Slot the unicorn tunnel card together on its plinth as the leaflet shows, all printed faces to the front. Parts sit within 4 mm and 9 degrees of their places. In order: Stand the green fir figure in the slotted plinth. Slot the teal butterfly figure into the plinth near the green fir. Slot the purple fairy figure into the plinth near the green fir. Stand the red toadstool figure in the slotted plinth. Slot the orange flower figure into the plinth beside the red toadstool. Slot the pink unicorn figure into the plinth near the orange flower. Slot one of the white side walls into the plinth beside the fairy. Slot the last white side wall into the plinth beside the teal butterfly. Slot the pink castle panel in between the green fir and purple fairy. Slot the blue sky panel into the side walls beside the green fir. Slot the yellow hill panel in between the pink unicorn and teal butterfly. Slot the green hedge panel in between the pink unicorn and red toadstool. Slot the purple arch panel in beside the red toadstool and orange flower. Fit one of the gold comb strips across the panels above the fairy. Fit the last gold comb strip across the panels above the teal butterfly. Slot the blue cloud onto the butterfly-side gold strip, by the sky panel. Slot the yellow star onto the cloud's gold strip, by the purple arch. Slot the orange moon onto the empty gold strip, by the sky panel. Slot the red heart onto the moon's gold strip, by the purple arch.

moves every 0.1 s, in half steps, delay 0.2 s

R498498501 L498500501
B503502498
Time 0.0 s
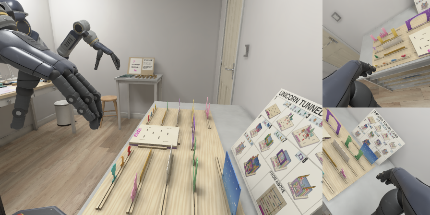C517 R459530320500600500598500521096t515488623i521606624m504606625r487607622l472604602e376528323 L425528516500600500402500479096t515512623i521394624m504394625r487393622l472396602e345526539

B510507491
L499500503 B520514482
B530521474
B538526468
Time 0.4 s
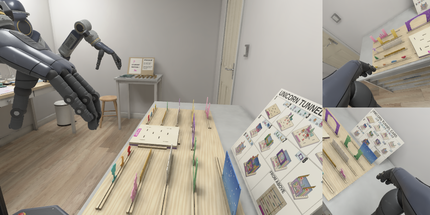C517 R458530319500600500598500518096t515488623i521606624m504606625r487607622l472604602e377528325 L431528516500600500402500482096t515512623i521394624m504394625r487393622l472396602e353526543

L505504507 B545530462
R501500502 B550533458
B552535456
B552535456
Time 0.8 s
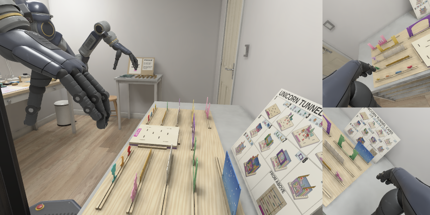C517 R463530322500600500600500507096t515488623i521606624m504606625r487607622l472604602e382528336 L458528521500600500400500493096t515512623i521394624m504394625r487393622l472396602e382526555

B550533457
B546530460
B540527466
B532522472
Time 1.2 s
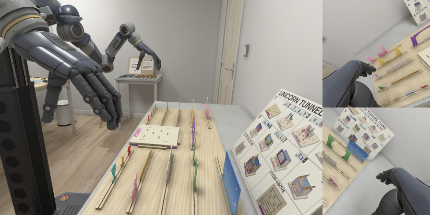C517 R468530323500600500600500493096t515488623i521606624m504606625r487607622l472604602e389528348 L489528521500600500400500507096t515512623i521394624m504394625r487393622l472396602e418526565

B524516479
B514510488
hold
hold
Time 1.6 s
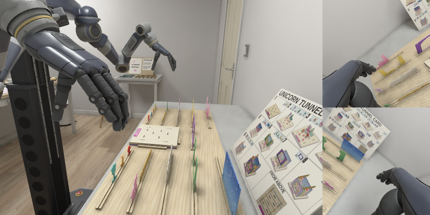C517 R470530324500600500599500487096t515488623i521606624m504606625r487607622l472604602e393528354 L505529520499600500401499513096t515512623i521394624m504394625r487393622l472396602e437526568

hold
hold
hold
hold
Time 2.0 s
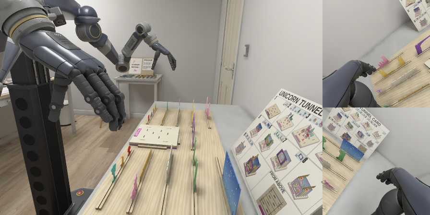C517 R469530323500600500599500487096t515488623i521606624m504606625r487607622l472604602e393528354 L503528519500600500401500513096t515512623i521394624m504394625r487393622l472396602e437526568

hold
hold
hold
hold
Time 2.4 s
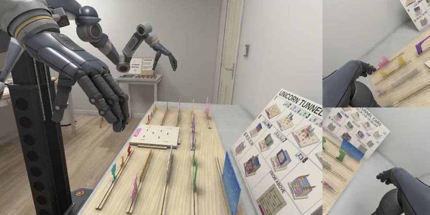C517 R470530323500600500599500487096t515488623i521606624m504606625r487607622l472604602e393528354 L504528519500600500401500513096t515512623i521394624m504394625r487393622l472396602e437526568

hold
Lr500504501
Li501500500m501500500r500524499l501512505
Li502500500m502500500r501557481l505543504
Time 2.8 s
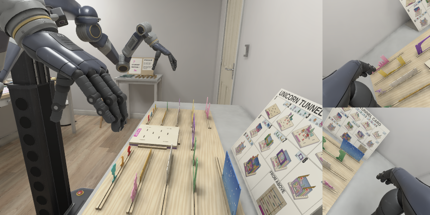C517 R470530323500600500599500487096t515488623i521606624m504606625r487607622l472604602e393528354 L504528519500600500401500513096t515512623i521394624m504394625r487397622l472396603e437526568

Li502500500r502558455l507562480
Lr502535451l505547456
Lr501509470l502519459
Ll500501478
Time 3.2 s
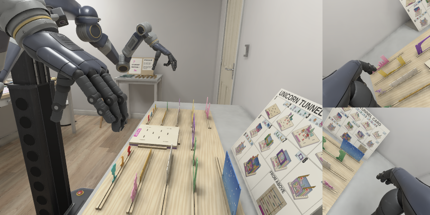C517 R470530323500600500599500487096t515488623i521606624m504606625r487607622l472604602e393528354 L504528519500600500401500513096t515512623i523394624m506394625r489460574l479462573e437526568

Lr501500498l501500495
Lr501500498l501500498
Rr500497501 Lr500500498l501500498
Ri501500500m501500500r500476499l501488505 Lr500500498
Ri502500500m502500500r501442481l505457504 Lr500500498
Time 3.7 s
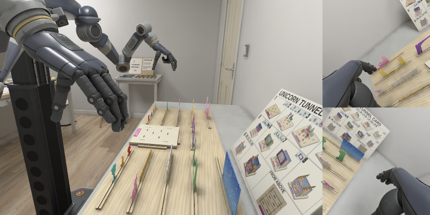C517 R470530323500600500599500487096t515488623i521606624m504606625r487606622l472604602e393528354 L504528519500600500401500513096t515512623i523394624m506394625r490460569l479462561e437526568

Ri502500500r502442455l507438480 Ll500499499
Rr503466451l505453456
Rr501491470l502481459 Lr500499499
Rl500499478
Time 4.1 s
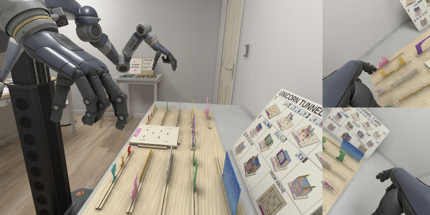C517 R470530323500600500599500487096t515488623i523605624m506606625r490541580l478540583e393528354 L504528519500600500401500513096t515512623i523394624m506394625r490460567l479461559e437526568

Rr500500498l501500495
R499498507t500505501i500491501m500494500r500501496l501501497 L500498504t500495501i500509501m500506500
R496496521t500512501i500485501m500488500 L501496513t500488501i500515501m500512500
R494494542499500498500t500512501i500487500m500488500 L503494523499500498500t500488501i501513500m500512500
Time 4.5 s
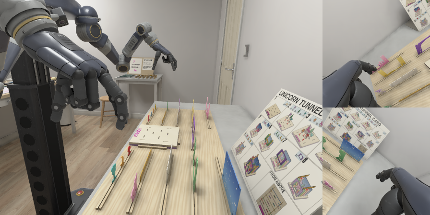C517 R470530323500600500599500487096t515488623i523605624m506606625r490540570l479538562e393528354 L504528519500600500401500513096t515512623i523395624m506394625r490460566l479461559e437526568

R492492560t500513500i501489500m500488500 L506492534t500487500i501511500m500512500
R491490576501500497500t500512500i501488500m500488500 L508492544500500496500t500488500i500512500m500512500
R490490591500500496500t500512500i500488500m501488500 L510490550t500488500i500512500m500512500
R489490598t500512500i500488500m501488500e497524525 L512488555498500496500t500488500i500512500m500512500
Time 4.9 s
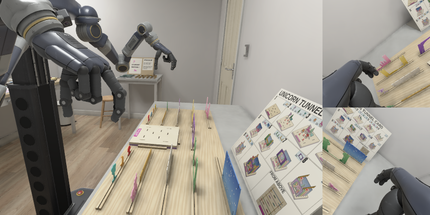C517 R469529336501600500599499487065t515506624i524584625m506588625r490540567l479539560e392533357 L506527526502600500401502513065t515494624i524416625m506412625r490460566l479461559e434526569

R490488600501500497500t500511500i500488500m500488500e500520522 L513486557498500496500t500489500i500512500m500512500
R488490596501500497500t500510500i500488500m500488500e506518519 L510488554500500496500t500490500i500512500m500512500
R490490584501500497500t500509500i500489500m500488500e511516515 L509490546500500496500t500491500i500511500m500512500
R492492568501500497500t500510500i500494500m500489500e511510511 L507490538t500490500i500506500m500511500
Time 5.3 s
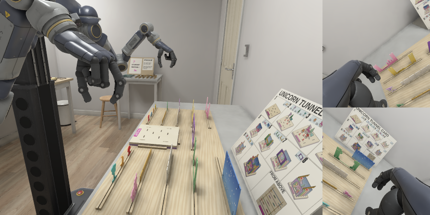C517 R467527358504600499599495486035t515520624i524568626m506572625r490540567l479539560e392538363 L509524539504600499401504514035t515480624i524432626m506428625r490460566l479461559e430525572

R493494551t500510500i500496500m500494500e506502504 L506492530499500498500t500490500i500504500m500505500
R495496535t500504500m500497500e500496494 L503496518t500496500m500503500
R496498517500500500500t500501500e498496494 L499496507t500499500
Rt500504499i499497499m500496499r500500498l500500499e499498498 Lt500495499i499503499m500504499r500500499
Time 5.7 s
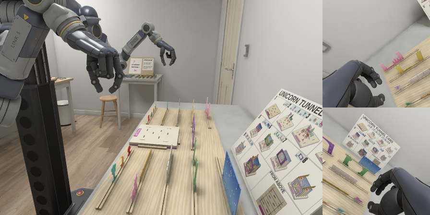C517 R466525369506600499599494486017t515530625i524562626m506562626r490540567l479539560e393539364 L511523545505600499401506514017t515470625i524438626m506437626r490460566l479461559e429524573

Rt500502500i499500500m500499500r500500499 L497498499t500498500i499500500m500501500r499500500
Ri500501500 Li500499500
hold
Rm500501500l500500501 L498500501
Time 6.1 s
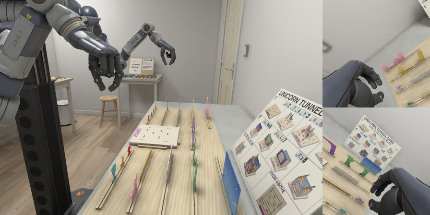C517 R466525370506600499599494486013t515533624i523560625m507560625r490540566l479539559e393539364 L511523545506600499401506514013t515467624i523439625m506440625r490460566l479461559e429524573

R497498499
L496498500r501500500
hold
hold
hold
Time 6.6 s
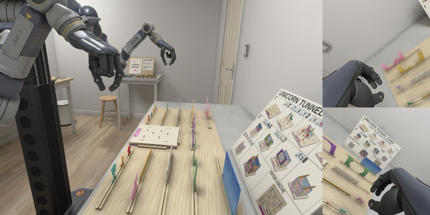C517 R466525370506600499599494486014t515532625i524561625m507561625r490540566l478539560e393538364 L511523545506600499401506514013t515468625i524439625m506439625r491460566l479461559e429524573

R498502501 L498502501
R498510501e500512500 L498510501e499510503
R497522499e499524498 L497522499e500522504
R497532499e501534497 L497532499e501532502
R497540499e499542503 L498540501e500540500
